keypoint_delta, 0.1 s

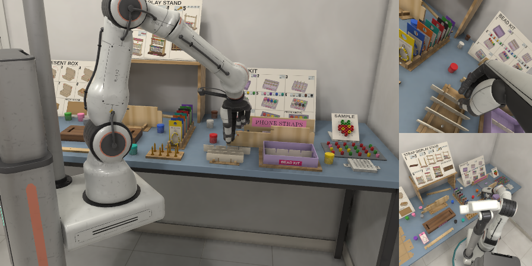R 119 474 1284, 1 100 0, 15 0 99, 9, tips 21 51 177, 34 81 178, 9 82 178, -14 57 94, -30 55 84. Base. Camera 543, 0 34 94, 100 -1 0

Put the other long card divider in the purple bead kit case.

R501510500500500504499500495t500501500i500500500m500500500r500500499l500500500 B500500500
